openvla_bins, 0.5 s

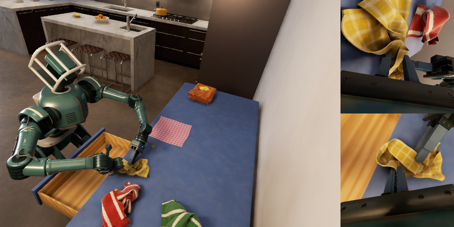R -273 289 1067, 13 37 92, 94 -34 1, 2. L -218 274 1116, -36 88 -30, -13 -37 -92, 26. Base. Camera 1761, 10 -81 -57

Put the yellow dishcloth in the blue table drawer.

128 128 128 128 128 128 5 128 128 128 128 128 128 30 128 128 128
